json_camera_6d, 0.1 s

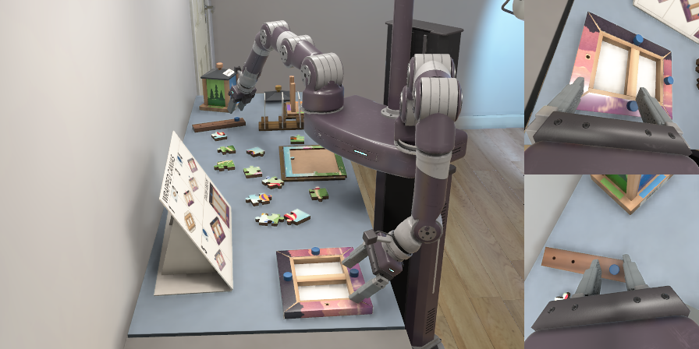R -106 -267 2461, -31 55 77, 80 -28 52, 40. L 211 244 1425, -64 61 47, -5 -64 77, 94. Base. Camera 1692, -3 -90 -43
{"right": {"position": [-0.106, -0.267, 2.461], "rotation": [-0.508, -0.783, 0.359, 0.804, -0.281, 0.523], "gripper": 0.040}, "left": {"position": [0.211, 0.244, 1.425], "rotation": [-0.765, -0.468, -0.442, -0.051, -0.639, 0.767], "gripper": 0.094}, "base": [0.000, 0.000, 0.000]}

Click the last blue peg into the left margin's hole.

{"right": {"position": [-0.106, -0.266, 2.461], "rotation": [-0.508, -0.782, 0.360, 0.804, -0.281, 0.524], "gripper": 0.040}, "left": {"position": [0.211, 0.245, 1.428], "rotation": [-0.768, -0.453, -0.452, -0.055, -0.658, 0.751], "gripper": 0.094}, "base": [0.000, 0.000, 0.000]}
